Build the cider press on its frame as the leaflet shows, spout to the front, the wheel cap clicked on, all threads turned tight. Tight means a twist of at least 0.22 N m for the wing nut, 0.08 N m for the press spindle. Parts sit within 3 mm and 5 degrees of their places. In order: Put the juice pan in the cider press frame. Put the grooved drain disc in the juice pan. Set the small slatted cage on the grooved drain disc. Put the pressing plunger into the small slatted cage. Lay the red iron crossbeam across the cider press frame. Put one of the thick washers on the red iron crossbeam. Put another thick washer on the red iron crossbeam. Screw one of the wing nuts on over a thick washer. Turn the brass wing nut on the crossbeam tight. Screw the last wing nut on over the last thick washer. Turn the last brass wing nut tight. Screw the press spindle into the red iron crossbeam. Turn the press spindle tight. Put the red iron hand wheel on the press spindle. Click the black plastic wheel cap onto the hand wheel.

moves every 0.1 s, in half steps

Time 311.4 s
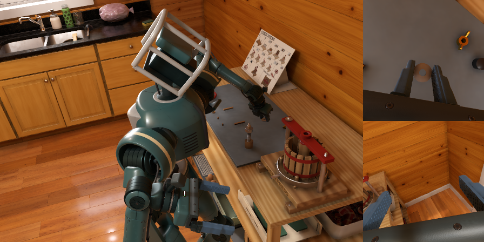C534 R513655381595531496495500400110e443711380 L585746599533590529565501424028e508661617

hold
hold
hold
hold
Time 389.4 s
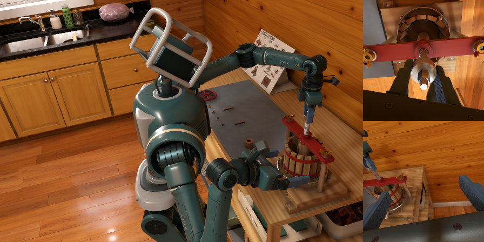C534 R557655413587531538540500408110e496711381 L601685504500600500483500401035e555639563

L502502497500622500500
L502502497500622500500
L502502497500622500500
L502502494500622500500
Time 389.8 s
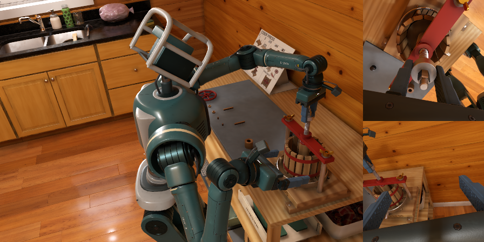C534 R557655413587531538540500408110e496711381 L601685504500600500413500451035e555641563

L502502494500622500500
L500502493499624502500
L499502494499624502500
L499502494499624502500
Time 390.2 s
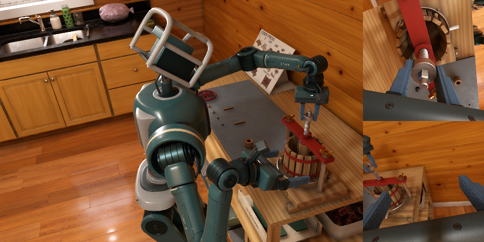C534 R557655413587531538540500408110e496711381 L601686504500600500407500536035e556643563

L497502493499622502500e499500497
L496502495499620502500
L496502495499622502500
L496502495499622502500
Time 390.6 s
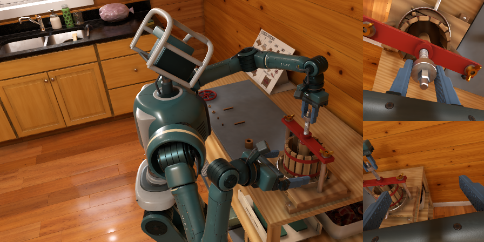C534 R557655413587531538540500408110e496711381 L602686504500600500469500595035e556644563

L495502497499624502500
L495502497499616502500
L496502499500602500500
L496502499500572500500
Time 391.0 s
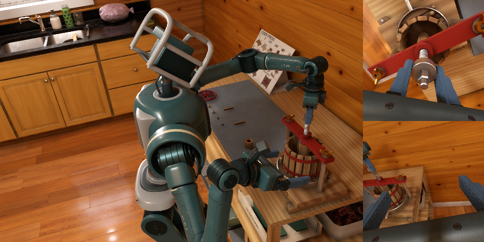C534 R557655413587531538540500408110e496711381 L601686503500600500549500587035e556645562

L496502499502536501500
hold
hold
hold
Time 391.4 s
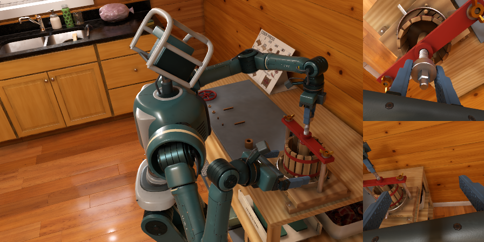C534 R557655413587531538540500408110e496711381 L601686503500600500562500578035e556645562

L497500501502500501510
L497500501502500501509
hold
L500502500500498500500
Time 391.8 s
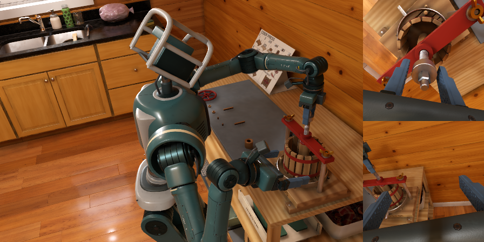C534 R557655413587531538540500408110e496711381 L601686503500600501562499578044e556645562

L500500500500486500500
L500500500500464500500
L500500500500436500500
L500500500500408500500
